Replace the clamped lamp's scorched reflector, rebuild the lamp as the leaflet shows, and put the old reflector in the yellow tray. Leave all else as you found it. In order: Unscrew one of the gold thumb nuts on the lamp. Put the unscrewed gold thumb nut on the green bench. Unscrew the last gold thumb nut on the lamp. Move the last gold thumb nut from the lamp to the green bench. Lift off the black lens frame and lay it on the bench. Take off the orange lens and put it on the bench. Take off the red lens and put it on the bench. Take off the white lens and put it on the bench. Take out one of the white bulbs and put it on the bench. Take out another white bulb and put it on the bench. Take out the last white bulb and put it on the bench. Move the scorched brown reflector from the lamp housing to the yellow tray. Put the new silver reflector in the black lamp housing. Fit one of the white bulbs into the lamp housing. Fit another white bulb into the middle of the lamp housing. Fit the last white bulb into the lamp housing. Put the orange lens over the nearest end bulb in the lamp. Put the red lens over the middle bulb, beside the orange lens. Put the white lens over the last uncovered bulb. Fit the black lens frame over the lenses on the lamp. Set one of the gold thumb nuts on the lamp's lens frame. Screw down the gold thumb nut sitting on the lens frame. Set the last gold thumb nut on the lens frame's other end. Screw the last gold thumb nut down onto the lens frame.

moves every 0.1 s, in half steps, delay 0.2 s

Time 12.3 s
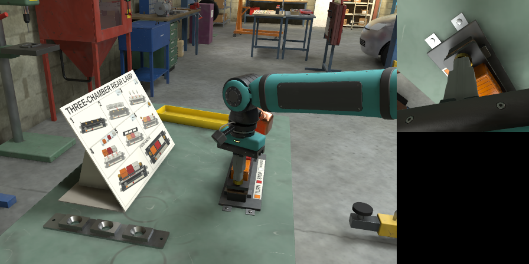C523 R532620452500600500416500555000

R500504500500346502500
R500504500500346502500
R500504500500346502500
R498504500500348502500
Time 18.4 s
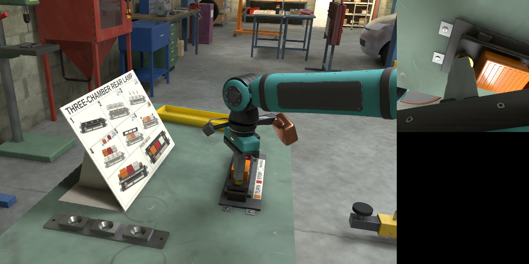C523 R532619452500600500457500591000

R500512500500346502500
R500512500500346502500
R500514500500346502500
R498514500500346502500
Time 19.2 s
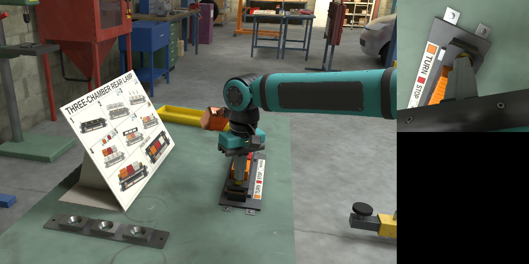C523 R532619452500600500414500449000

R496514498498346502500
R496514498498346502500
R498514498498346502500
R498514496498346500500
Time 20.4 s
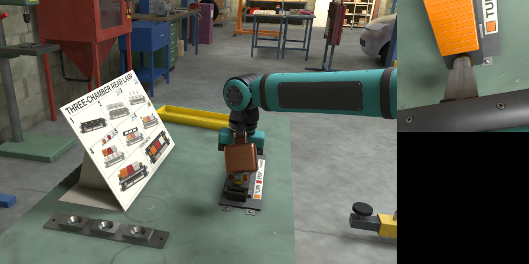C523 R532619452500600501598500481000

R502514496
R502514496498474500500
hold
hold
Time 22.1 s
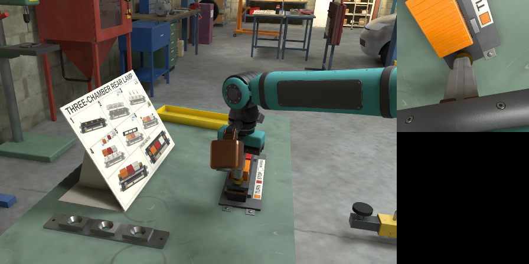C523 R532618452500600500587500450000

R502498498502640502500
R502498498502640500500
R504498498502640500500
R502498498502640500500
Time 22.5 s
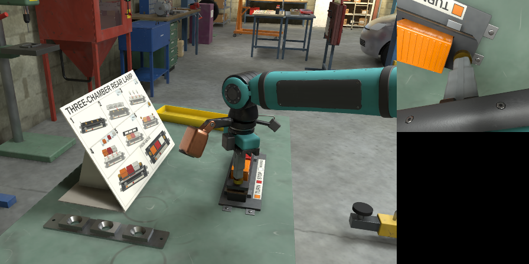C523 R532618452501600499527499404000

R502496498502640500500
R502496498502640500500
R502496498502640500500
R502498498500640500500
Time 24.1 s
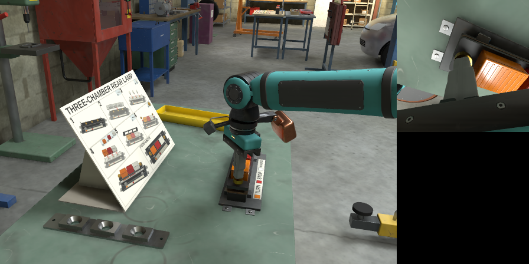C523 R532618452499600500470500595000

R502518498500476500500
R502512498500414500500
R502512500500374500500
R502512500500354500500
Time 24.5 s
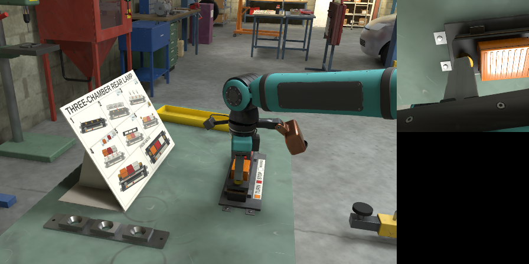C523 R532619452500600500507500600000

R502512500500348500500
R500512500500346500500
R500512500500346500500
R500512500500346500500
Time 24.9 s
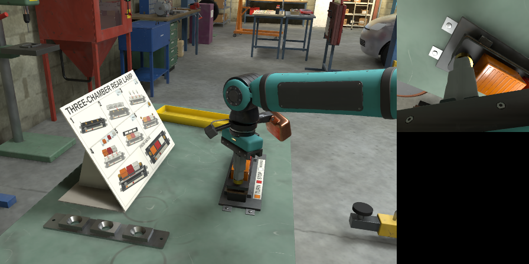C523 R532619452500600500440500580000

R500512500500346502500
R500512500500346502500
R498514500500346502500
R498514500500346502500
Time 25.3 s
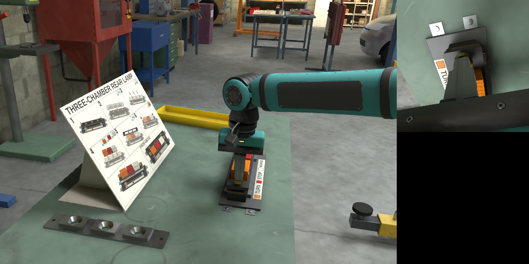C523 R532619452501600500400501509000

R498514500500346502500
R498514498500346502500
R498514498498346500500
R498514498498346500500
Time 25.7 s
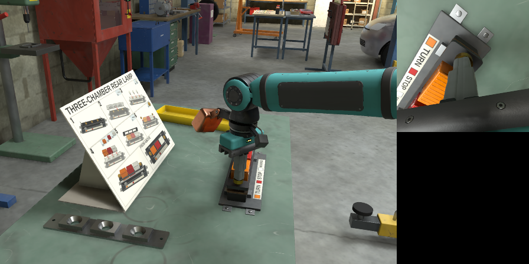C523 R532619452500600500427501432000

R498514498498346500500
R498514498498346502500
R498514496498346500500
R498514496498346500500
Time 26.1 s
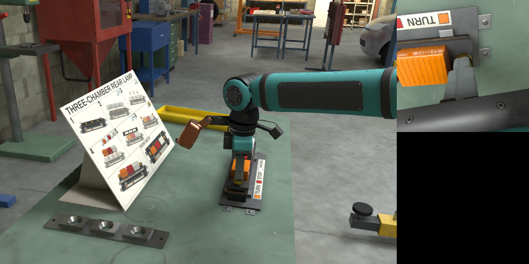C523 R532619452501600501502501400000

R498514496498346500500
R498514496498346500500
R500514496498346500500
R500514496498346500500
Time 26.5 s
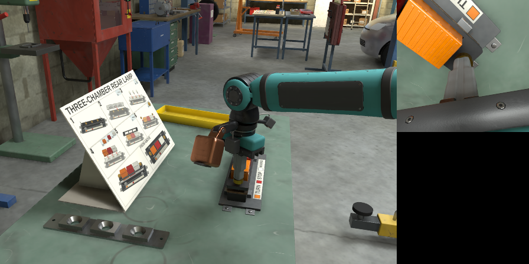C523 R532619452500600501575501434000

R500514496498346498500
R500514496498352498500
R500514496500392498500
R502514496500438500500
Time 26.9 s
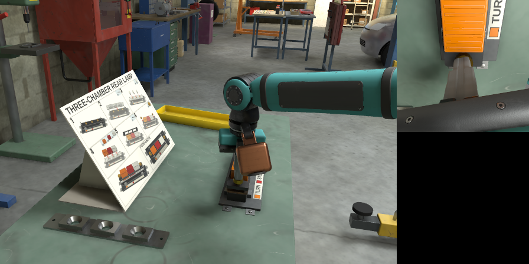C523 R532619452500600500599500512000

R502514496500474500500
hold
hold
hold
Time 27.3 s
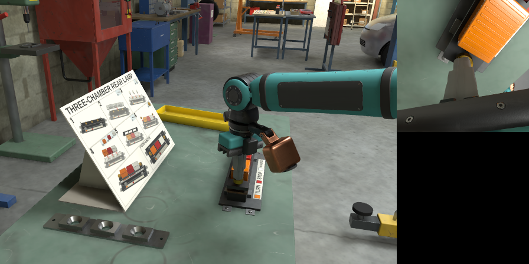C523 R532619452500600501584500555000

R502502496
R502492496498506500500
R502490496498544500500
R502488498500590500500
R502490500500626500500
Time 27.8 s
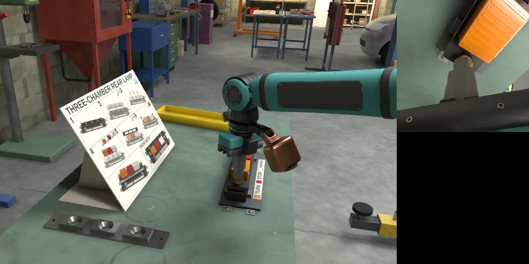C523 R532619452500600500583500556000

R502494500500644500500
R502496498500650502500
R502498498500652502500
R502498498502652502500
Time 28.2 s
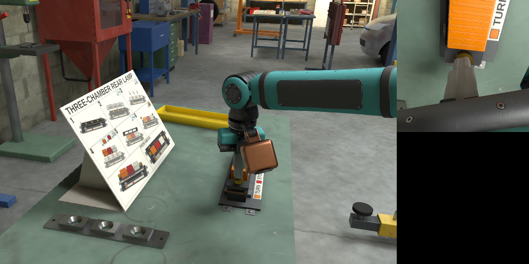C523 R532618452501600500600499502000

R502498498500652500500
R502498498500650500500
R502498498500650500500
R502498498502650500500
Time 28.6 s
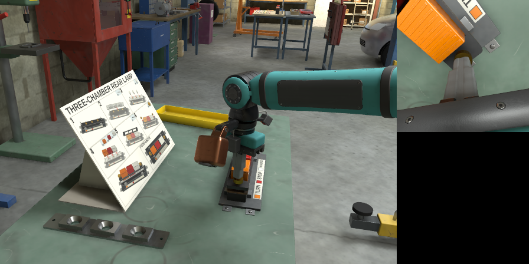C523 R532618452500600500568500427000

R502496498502652500500
R502496498502652500500
R502496498502652502500
R502498498502652500500
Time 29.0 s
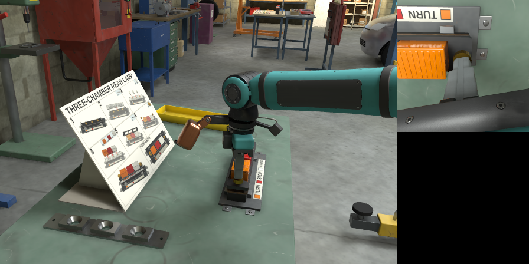C523 R532618452501600500492500400000

R502498498502652500500
R502498498500650500500
R502498498500650500500
R502498498500650500500
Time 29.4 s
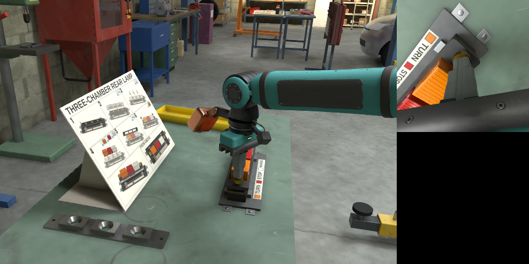C523 R532618452500600500420500440000

R502498500502652500500
R502498500502652498500
R502496500500652498500
R502496498500652500500
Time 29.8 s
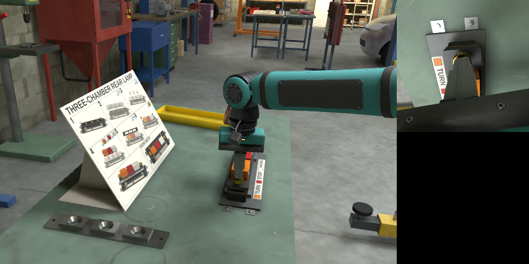C523 R532618452500600500402500519000

R502498498500652500500
R502498498500650500500
R502500498500642500500
R502508498500604500500
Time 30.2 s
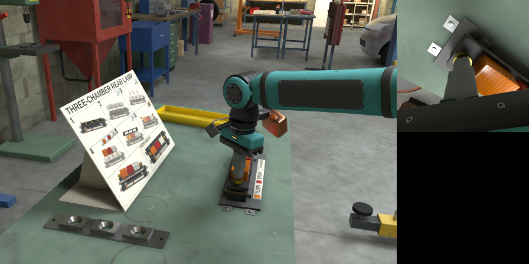C523 R532618452500600500448500586000

R502518498498552500500
R502518498498478500500
R502512500498416500500
R502512500500374500500
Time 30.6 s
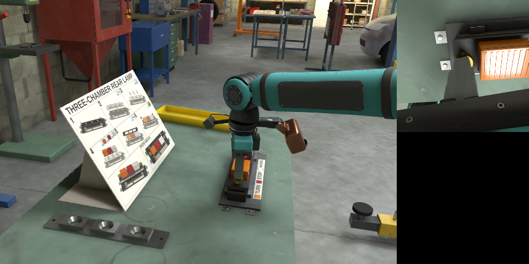C523 R532619452500600501509499600000

R502512500500354500500
R502512500500348500500
R500512500500346500500
R500512500500346500500
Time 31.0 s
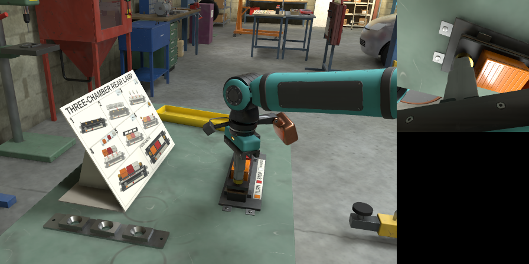C523 R532619452500600500457500590000

R500512500500346502500
R500512500500346502500
R498514500500346502500
R498514500500346502500
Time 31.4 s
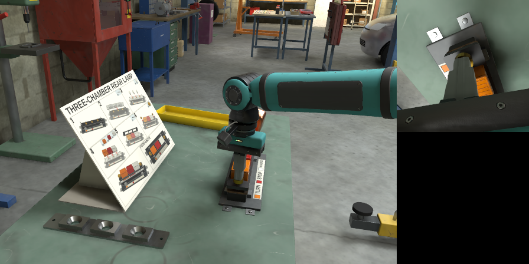C523 R532619452501600500404501529000

R498514500500346502500
R498514500500346502500
R498514498500346502500
R498514498498346500500
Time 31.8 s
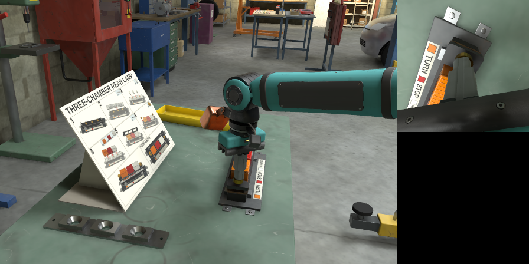C523 R532619452501600500414501448000

R498514498498346500500
R498514498498346500500
R498514496498346502500
R498514496498346500500
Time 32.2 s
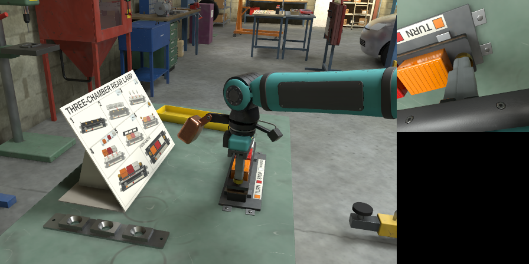C523 R532619452501600501481501402000

R498514496498346500500
R498514496498346500500
R498514496498346500500
R500514496498346500500
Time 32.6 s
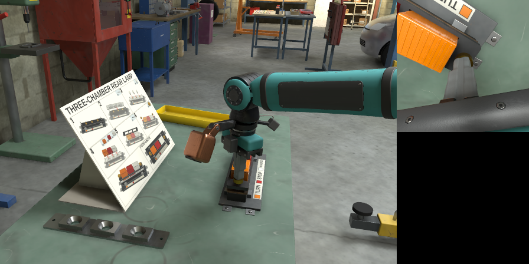C523 R532619452500600501560501420000

R500514496498346498500
R500514496498346498500
R500514496500354498500
R502514496500392500500
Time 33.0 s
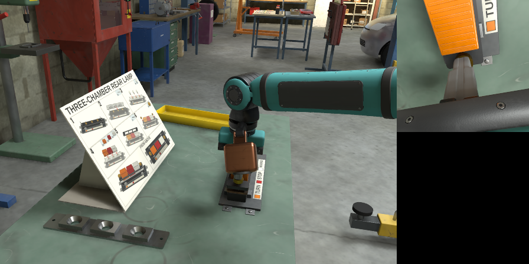C523 R532619452500600500600500491000

hold
hold
R502514496498490500500
hold
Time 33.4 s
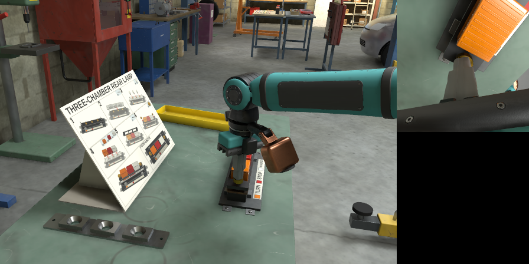C523 R532619452500600501585500553000

hold
hold
R502502496
R502492496500506500500
R502488498500546500500
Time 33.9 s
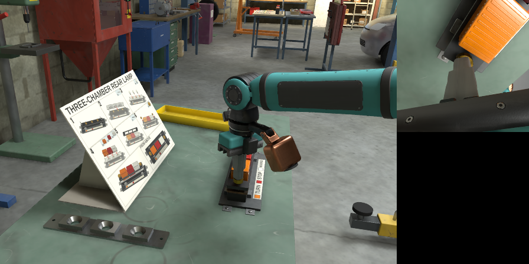C523 R532619452500600500583500556000

R502488498500590500500
R502490498500626500500
R502496498500644500500
R502498498500650502500
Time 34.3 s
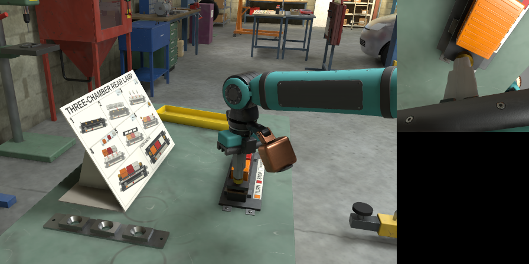C523 R532618452500600500592500539000

R502498498500652502500
R504498498500652502500
R502496498500652500500
R502496500500650500500
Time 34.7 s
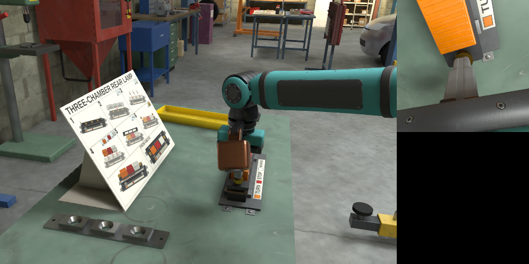C523 R532618452500600500592500461000

R502498500500650500500
R502498498502650502500
R502498498502652502500
R502498498502652500500
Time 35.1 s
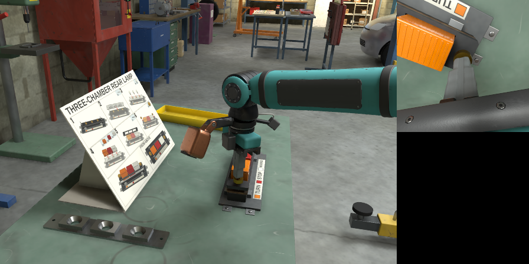C523 R532618452501600499533499406000

R502498498502652500500
R502498498500652500500
R502496498502650500500
R502496498502650500500
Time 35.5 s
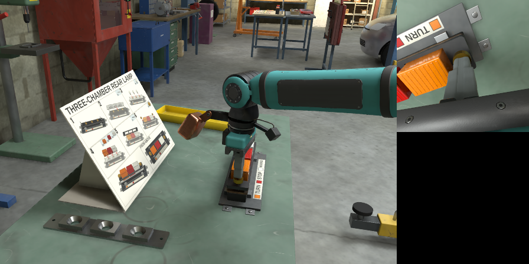C523 R532618452500600500452500413000

R502496498502650500500
R502498498500652500500
R502498498500652500500
R502498498500652500500
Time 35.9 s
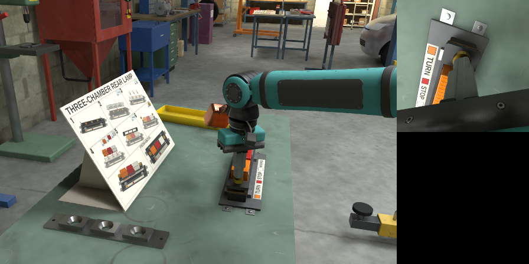C523 R532618452500600500403500477000

R502498498500652500500
R502498498500652500500
R502498500500650498500
R502498500500650498500
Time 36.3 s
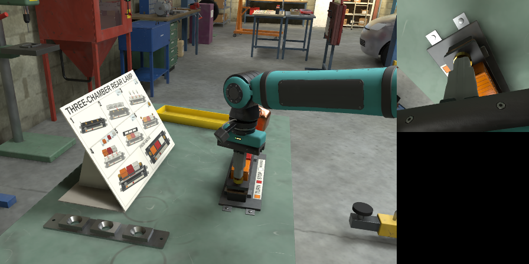C523 R532618452499600500418500557000

R502500500500644500500
R502508498500606500500
R502518498498552500500
R502518498498478500500
